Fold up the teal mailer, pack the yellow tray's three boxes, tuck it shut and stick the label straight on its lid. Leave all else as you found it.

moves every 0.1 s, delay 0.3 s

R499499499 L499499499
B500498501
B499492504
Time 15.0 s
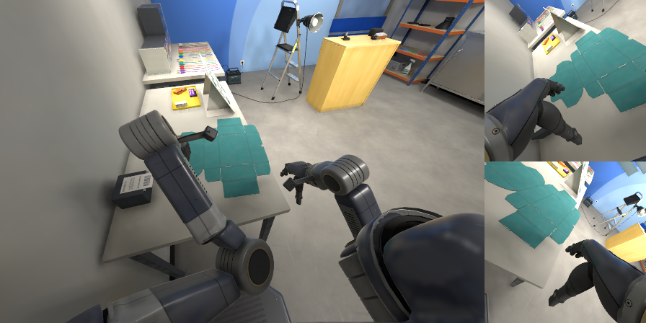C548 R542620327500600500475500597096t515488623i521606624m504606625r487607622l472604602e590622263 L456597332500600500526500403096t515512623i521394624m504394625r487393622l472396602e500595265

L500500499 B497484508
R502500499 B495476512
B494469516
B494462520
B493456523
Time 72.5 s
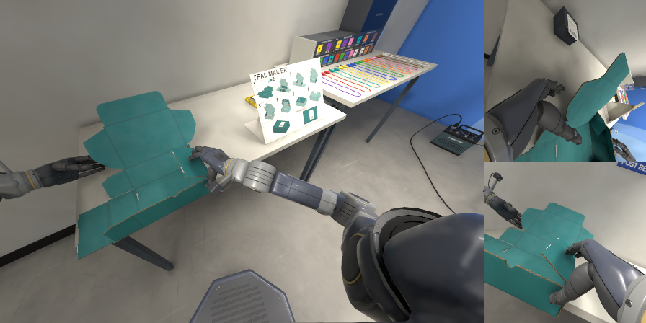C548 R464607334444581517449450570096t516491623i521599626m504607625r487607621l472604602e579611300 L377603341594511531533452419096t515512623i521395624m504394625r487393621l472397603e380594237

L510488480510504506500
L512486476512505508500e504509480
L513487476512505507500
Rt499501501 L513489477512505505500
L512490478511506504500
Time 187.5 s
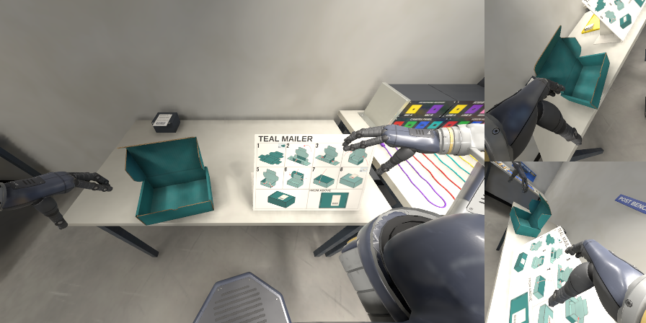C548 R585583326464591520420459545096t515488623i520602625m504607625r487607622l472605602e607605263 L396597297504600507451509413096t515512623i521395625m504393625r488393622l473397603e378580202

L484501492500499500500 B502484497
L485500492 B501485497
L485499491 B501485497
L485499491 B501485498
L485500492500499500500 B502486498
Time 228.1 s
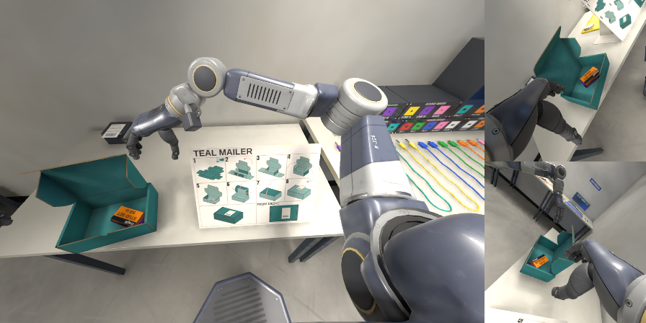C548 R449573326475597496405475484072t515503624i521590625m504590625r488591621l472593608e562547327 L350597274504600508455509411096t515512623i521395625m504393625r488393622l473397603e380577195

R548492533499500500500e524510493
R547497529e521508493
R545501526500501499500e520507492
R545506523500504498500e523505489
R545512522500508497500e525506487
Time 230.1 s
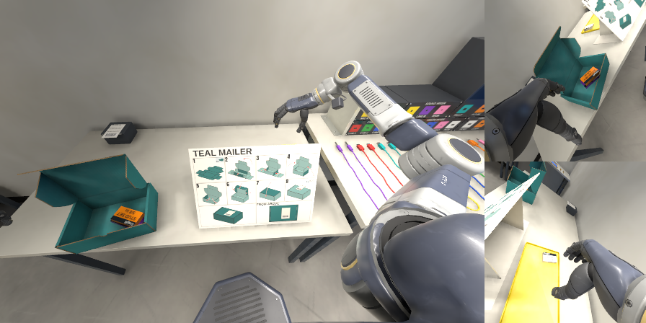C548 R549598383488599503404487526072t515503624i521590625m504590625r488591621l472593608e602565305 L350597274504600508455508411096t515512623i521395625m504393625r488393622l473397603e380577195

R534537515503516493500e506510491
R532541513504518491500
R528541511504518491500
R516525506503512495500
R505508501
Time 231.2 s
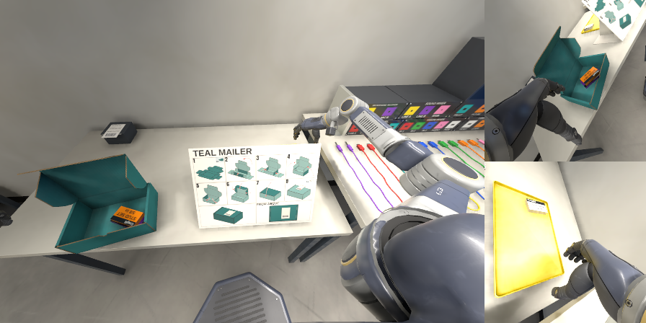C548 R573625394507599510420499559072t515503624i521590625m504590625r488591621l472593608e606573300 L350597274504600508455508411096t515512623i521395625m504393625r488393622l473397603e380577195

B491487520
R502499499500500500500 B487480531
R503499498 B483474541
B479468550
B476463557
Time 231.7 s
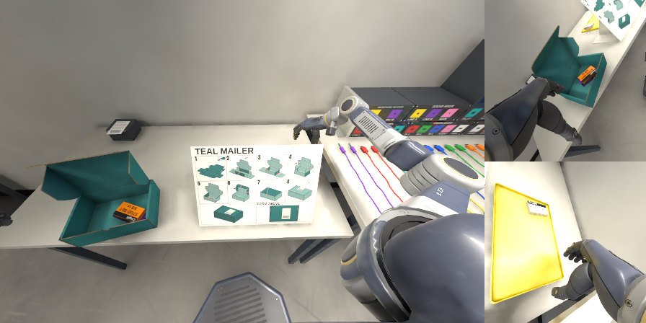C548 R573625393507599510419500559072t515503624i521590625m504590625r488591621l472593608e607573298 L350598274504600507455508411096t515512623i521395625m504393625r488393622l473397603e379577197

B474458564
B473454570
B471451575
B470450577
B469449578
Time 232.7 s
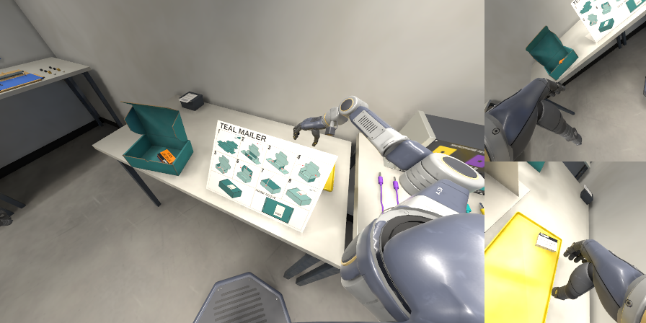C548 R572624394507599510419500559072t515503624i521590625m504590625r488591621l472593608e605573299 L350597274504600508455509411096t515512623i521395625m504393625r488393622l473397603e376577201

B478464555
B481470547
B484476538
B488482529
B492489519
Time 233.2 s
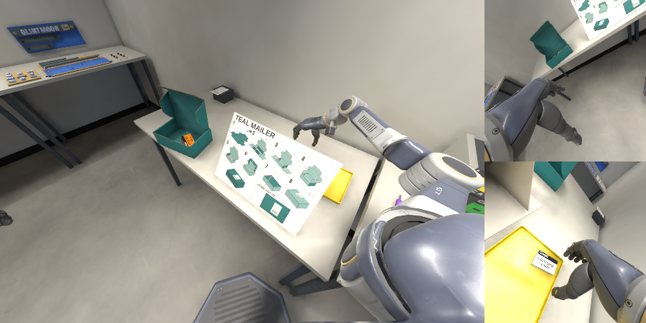C548 R572625394507599510419500559072t515503624i521590625m504590625r488591621l472593608e605573301 L350597274503600508456509411096t515512623i521395625m504393625r488393622l473397603e379577196

hold
hold
hold
hold
hold
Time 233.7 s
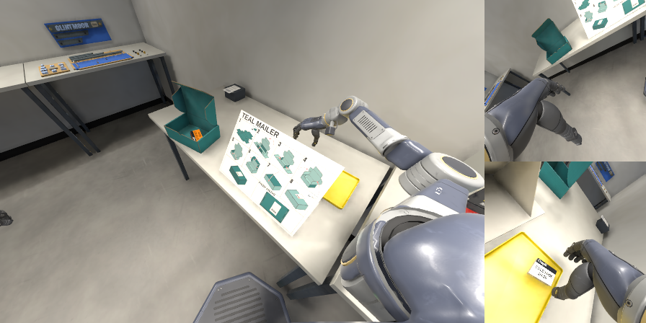C548 R572625394507599510419500559072t515503624i521590625m504590625r488591621l472593608e605573300 L350597274503600508455509411096t515512623i521395625m504393625r488393622l473397603e379577196

hold
hold
hold
hold
R498519498t500505500i500495500m500495500r500495500l501495501
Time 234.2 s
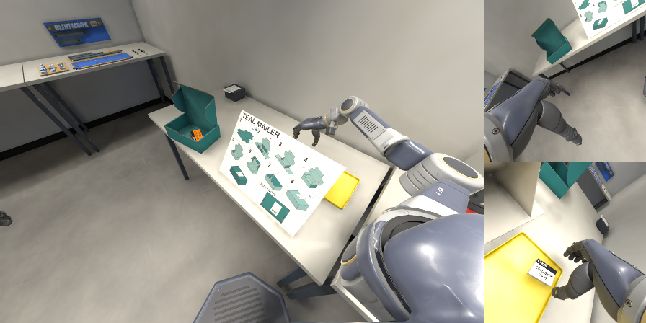C548 R573625394507599510420500559072t515503624i521590625m504590625r488591621l472593608e606573300 L350597274504600508455508411096t515512623i521395625m504393625r488393622l473397603e380577195

R496540496500501500500
R497548497l500497501e493525500
R499545498t500504500i500498500m500499500e492521501
R500533498500500500500t500501500e493515502
R500519499
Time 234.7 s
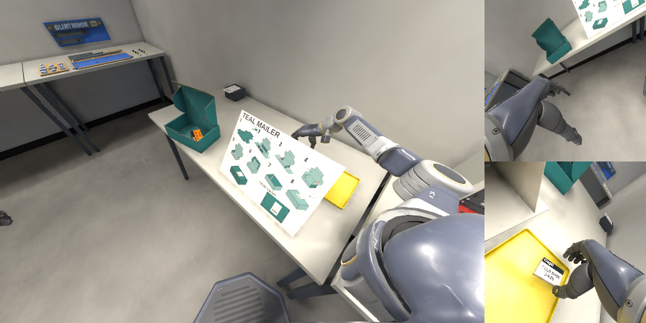C548 R571638393507599510420500560064t515507624i521586625m504586625r488586621l473588609e604580300 L350597274504600508455508411096t515512623i521395625m504393625r488393622l473397603e380577195

R500507499
hold
Ri500501500
hold
Rt500504500i500496500m500496500r500496500l500497500
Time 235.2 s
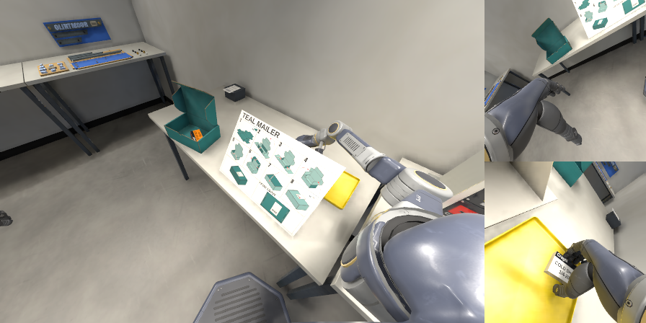C548 R571648393507599510420500560062t515509624i521585625m504586625r488586621l472588609e602585300 L350597274504600508455508411096t515512623i521395625m504393625r488393622l473397603e380577195

Ri500495500m500495500r500495500l500496500
Rt500504500i500495500m500495500r500495500l500496500
Rt500504500i500495500m500495500r500495500l500497500
Rt500504500i500495500m500495500r500495500l500496500
Rt500504500i500495500m500495500r500495500
Rt500504500i500495500m500495500r500495500l500497500
Rt500499500i500499500m500500499r500495500l500497500
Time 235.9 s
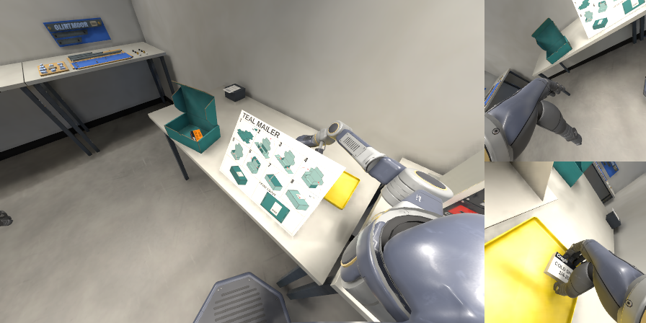C548 R571648393507599510420500560052t515513624i521580625m504580625r488580621l473583610e602585300 L350597274504600508455508411096t515512623i521395625m504393625r488393622l473397603e380577195

Rt500506500i500498500m500499500r499500500l500494500
Rt500512498i500496499m500498499r500499500
R501499499t501517497i500494499m500496499
R501494499t500515498i500493499
R500487499t500514498i500491499m500494499l500498500
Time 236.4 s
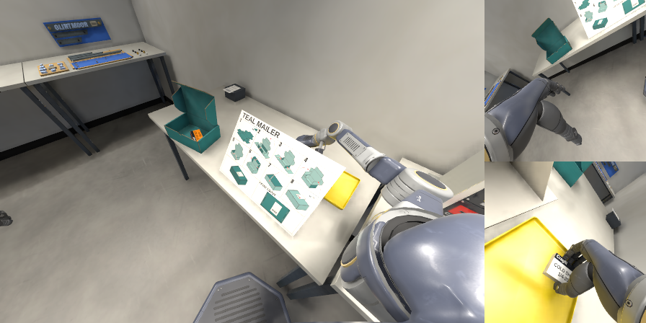C548 R571648393507599510420500560047t515514625i521577625m504576625r487576622l473576610e602585300 L350597274504600508455508411096t515512623i521395625m504393625r488393622l473397603e380577195

R499478498
R498473498
R499480498r500498499
hold
R501499500
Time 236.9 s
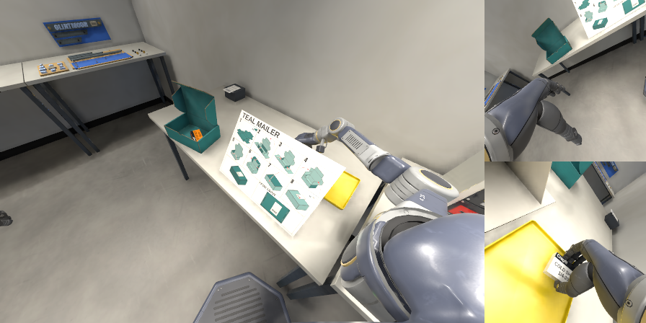C548 R571643392507599510420500560045t516516624i521576625m504576625r488576622l473573610e603583299 L350597274504600508455508411096t515512623i521395625m504393625r488393622l473397603e380577195

hold
R500496499
R499476499e504485501
R498455498e507473501
R496447496e506472501
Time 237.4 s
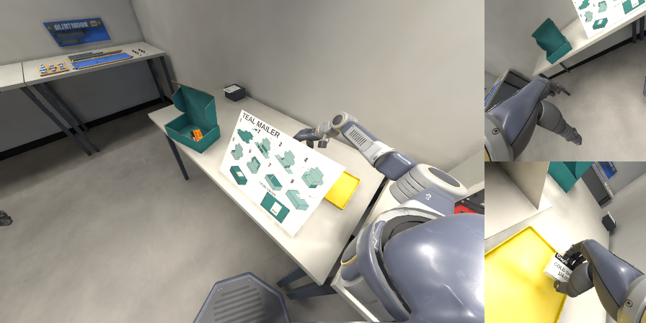C548 R571638392507599510420500560045t516516624i521576625m504576625r487576621l473572610e604580299 L350597274504600508455508411096t515512623i521395625m504393625r488393622l473397603e380577195

R495448495t499515498e505474499
R494450494e503473502
R493451494500499500500e502474500
R492452492e501476499
R491454489500499501500e501478499
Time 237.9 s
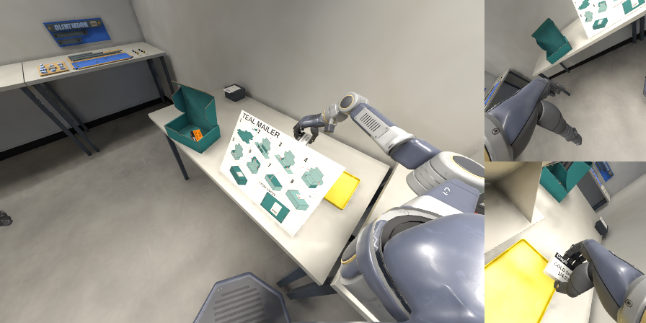C548 R569617391507599510420500560045t516516624i521576625m504576625r487576621l473572610e607569299 L350597274504600508455508411096t515512623i521395625m504393625r488393622l473397603e380577195

R488455485500498501500e502478495
R486456480500498501500e503480493
R484458476501498502500e504481491
R481458474501497502500e504481489
R479460470501497502500
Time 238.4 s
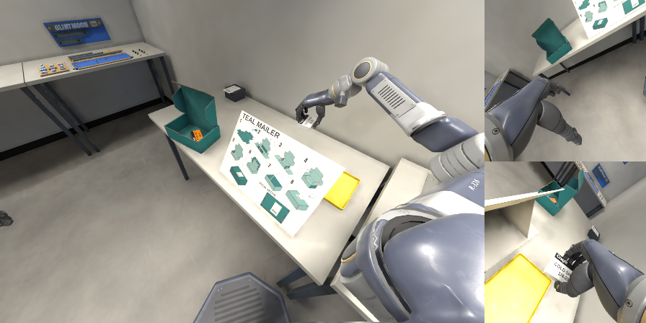C548 R564592386506599511419499558045t515516624i521576625m504576625r487576621l473572610e609556297 L350598274504600508455508411096t515512623i521395625m504393625r488393622l473397603e380577195

R479463471501497502500e502493494
R488478481e501500498
R497493493500499501500e500503501
hold
R501500500
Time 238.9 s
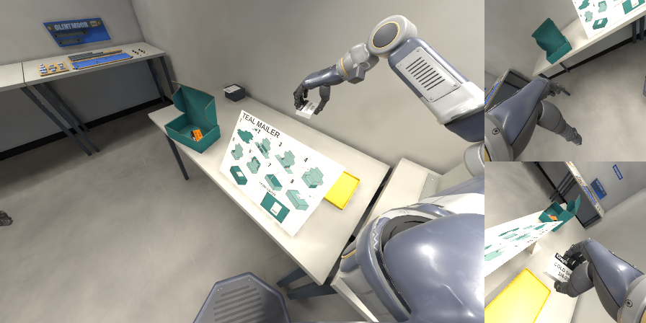C548 R552568371503599513416495554045t515516625i521576625m504576625r487576621l473572610e611547292 L350597274504600508455508411096t515512623i521395625m504393625r488393622l473397603e380577196

hold
R500499499e498508506
Re496519512
Re495523513
Re496516509
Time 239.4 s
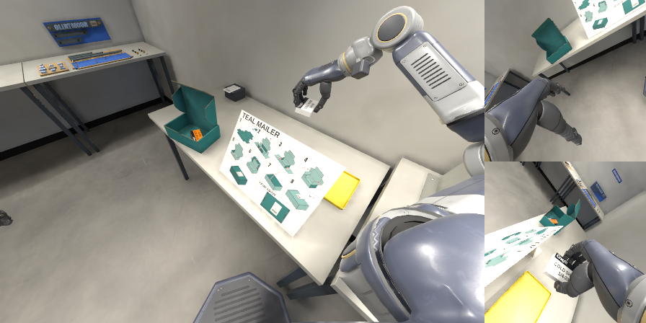C548 R552568371502599513416495553045t515516625i521576625m504576625r487576621l473572610e611549292 L350597274504600508455508411096t515512623i521395625m504393625r488393622l473397603e380577195

hold
hold
hold
hold
hold
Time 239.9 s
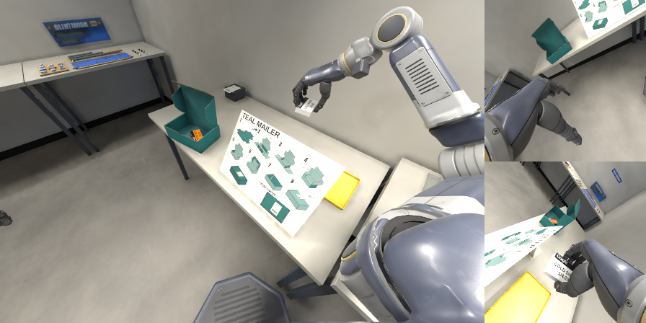C548 R552568371502599513416495553045t515516625i521576625m504576625r487576621l473572610e610556296 L350597274504600508455508411096t515512623i521395625m504393625r488393622l473397603e380577195

hold
B501503498
R501499499 B503508494
B505512491
B506516489
B507520486
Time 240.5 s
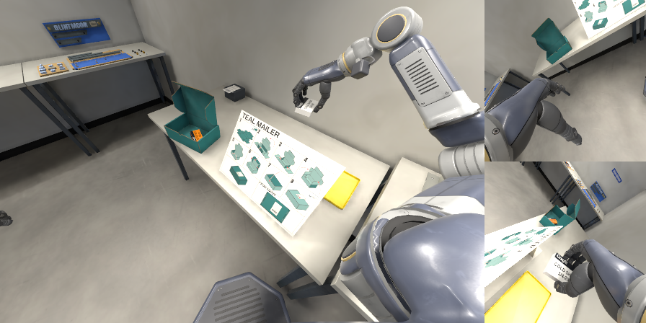C548 R552568371502599513416495553045t515516625i521576625m504576625r487576621l473572610e609556296 L350597274503600508455508411096t515512623i521395625m504393625r488393622l473397603e380577195

B509524483
B511527480
B512530478
B514534475
B515538472
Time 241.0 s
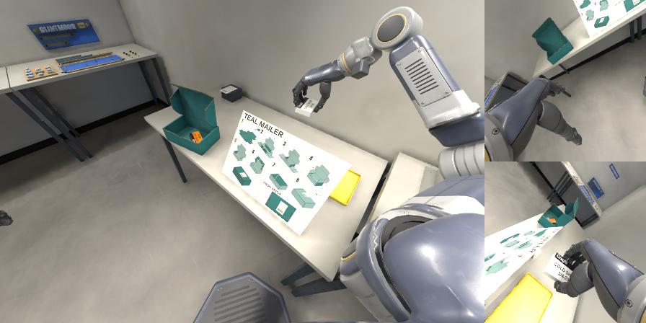C548 R552568371502599513416495553045t515516625i521576625m504576625r487576621l473572610e609556296 L350597274504600508455508411096t515512623i521395625m504393625r488393622l473397603e379577196

B517541470
B518544468
B519547465
B520550463
B522553461
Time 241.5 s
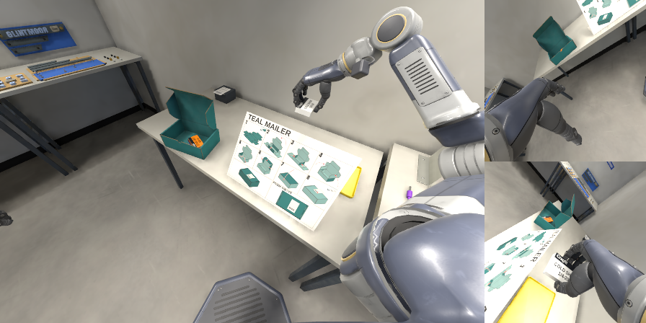C548 R552568371502599513416495553045t515516625i521576625m504576625r487576621l473572610e609556296 L350597274504600508455508411096t515512623i521395625m504393625r488393622l473397603e380577196

B523556459
B524558457
B525560456
B526561455
B526563454
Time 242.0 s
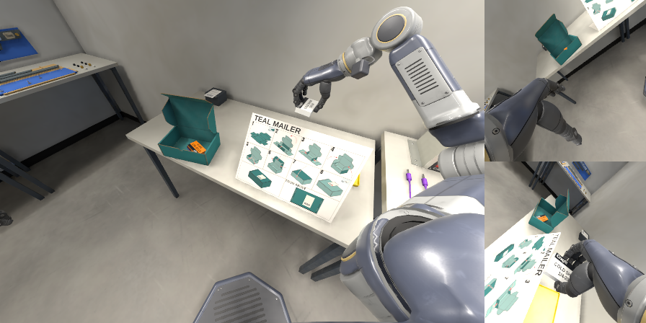C548 R552568371502599513416495553045t515516625i521576625m504576625r487576621l473572610e612556298 L350597274504600508455508411096t515512623i521395625m504393625r488393622l473397603e383577193

B527565452
B528566451
B529567450
B529568450
B529569450
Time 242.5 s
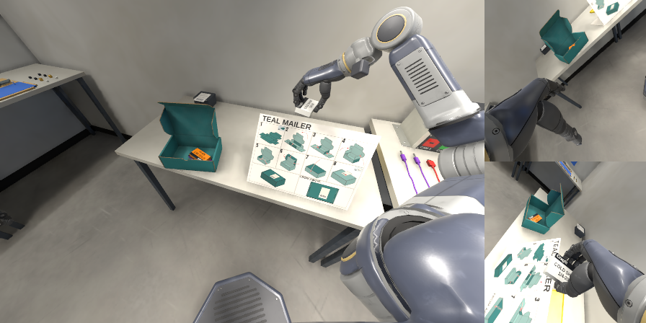C548 R552568371502599513416495553045t515516625i521576625m504576625r487576621l473572610e612556298 L350597274504600508455508411096t515512623i521395625m504393625r488393622l473397603e384577193

B529569450
B529569449
L501499499 B529568449
B529568449
B529568450
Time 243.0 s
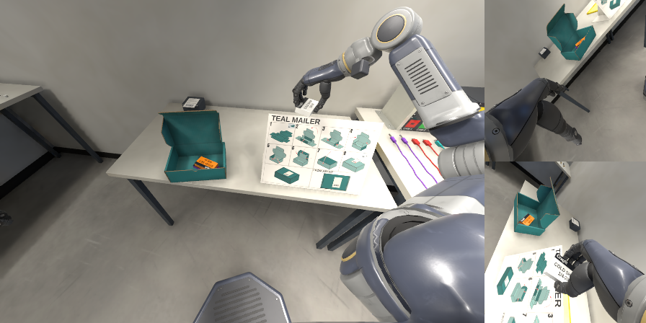C548 R552568371502599513416495553045t515516625i521576625m504576625r487576621l473572610e612556298 L350598274504600508455508411096t515512623i521395625m504393625r488393622l473397603e385577193

B529567450
B528566451
B527565452
B527563454
B526562455
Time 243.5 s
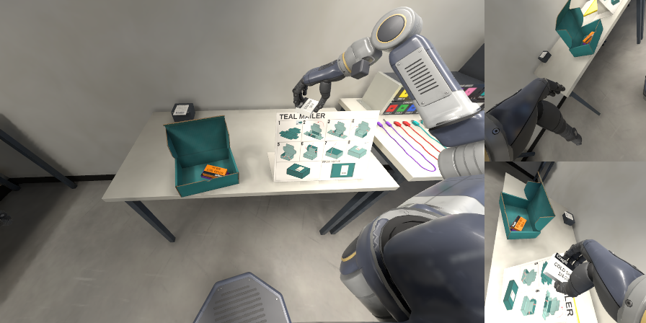C548 R552568371502599513416495553045t515516625i521576625m504576625r487576621l473572610e612556298 L350598274504600508455509411096t515512623i521395625m504393625r488393622l473397603e385577193

B525560456
Ri499492499r501499500 B524558457
B523555459
B522553461
B521550463
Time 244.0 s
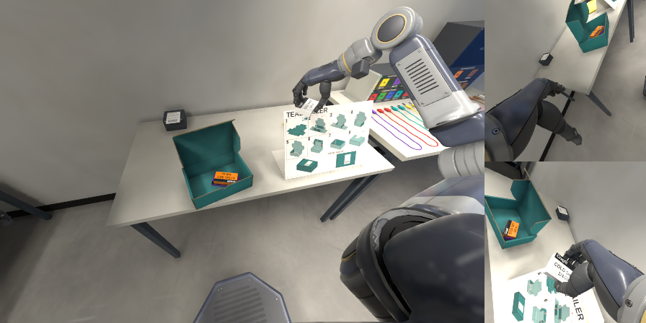C548 R552568371502599513416495553045t515516625i521576625m504576625r487576621l473572610e612556297 L350598274504600508455508411096t515512623i521395625m504393625r488393622l473397603e384577193

B519547465
B518544467
B517542470
B515538472
B513534475
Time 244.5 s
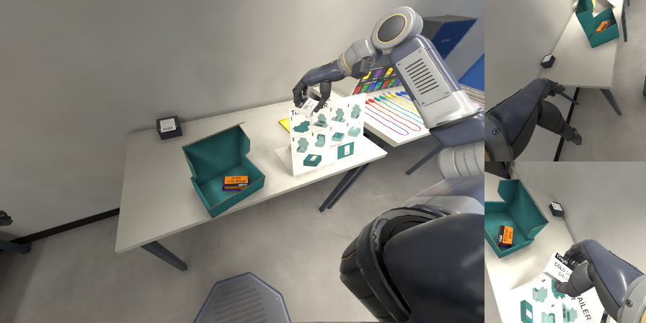C548 R552568371502599513416495553045t515516624i520576625m504576625r488576621l473572610e610556296 L350598274504600508455508411096t515512623i521395625m504393625r488393622l473397603e380577195

B512531477
B511528480
B509524483
B508519486
B506515488
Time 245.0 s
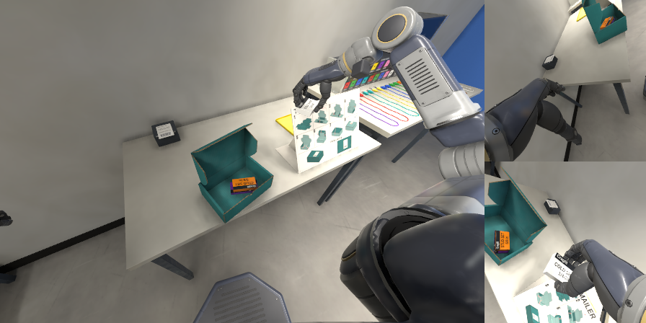C548 R552568371502599513416495553045t515516624i520576625m504576625r488576621l473572610e610556296 L350597274504600508455508411096t515512623i521395625m504393625r488393622l473397603e380577195

B504512491
B503508495
B502504498
hold
hold
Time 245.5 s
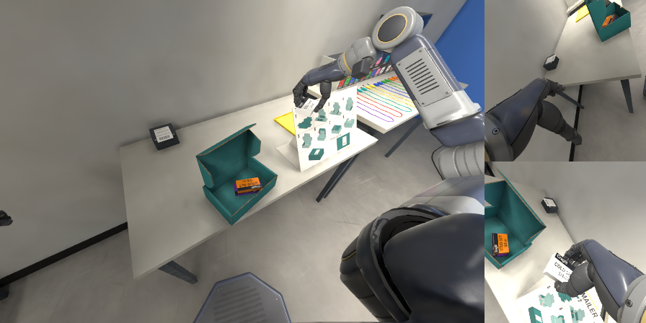C548 R552568371502599513416495553045t515516624i520576625m504576625r488576621l473572610e610556296 L350597274504600508455508411096t515512623i521395625m504393625r488393622l473397603e381577195

hold
hold
hold
R499518486501498501500 L508504530500492500500
R498537472501496502500 L518507560500485500500e493505519
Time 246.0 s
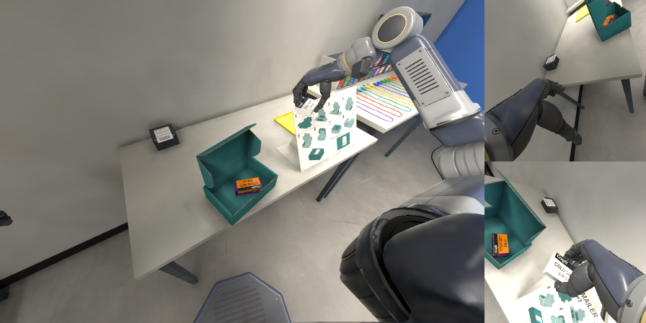C548 R552568371502599513416495553045t515516624i520576625m504576625r488576621l473572610e610556296 L350597274504600508455508411096t515512623i521395625m504393625r488393622l473397603e380577195

R496543469501495503500 L525509568500483501500e491503524
R493540471501495503500 L527509563501483501500e492502524
R488538473501496502500 L529510556501484500500e493501524
R483536476501497501500 L532510549501485500500e494501523
R480534479 L535511541501487500500e495501521
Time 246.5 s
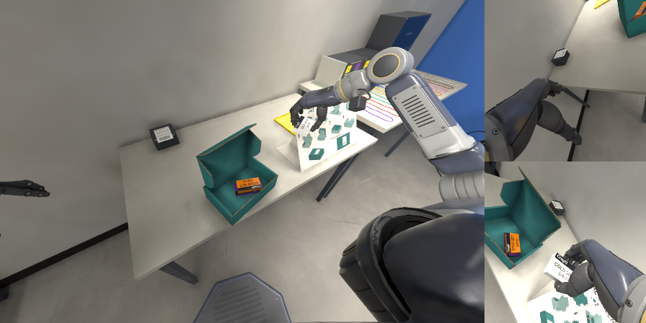C548 R550582360498599515413491548045t515516624i520576625m504576625r488576621l473572610e614567288 L357601297502600508475508404096t515512623i521395625m504393625r488393622l473397603e377578202

R477532482500498500500 L538512535501489500500e495498521
R473530484 L541512528501490499500
R470529486500500499500e494511505 L543513521501491498500
R465527487499500499500e493506512 L545514514501492495500
R461525488499500498500 L547514509501493492500
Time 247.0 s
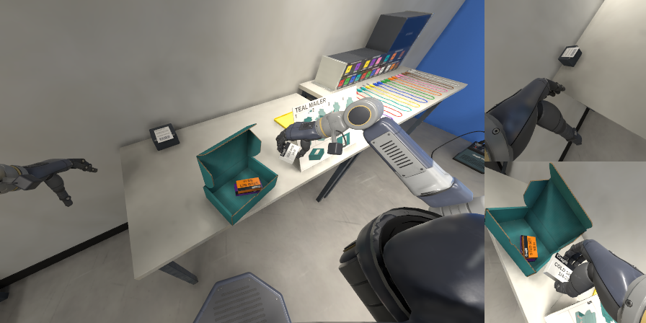C548 R538604348496599516411490544045t515516624i520576625m504576625r488576621l473572610e614583280 L378608322500600508501508400096t515512623i521395625m504393625r488393622l473397603e373578217

R457523491499500498500 L549515503500494489500
R457520493499500498500 L552516497500494486500e506519507
R473512495 L554517491500495484500e508523499
R491503497 L556517485501495482500e513530494
L559517478501496480500e518536486
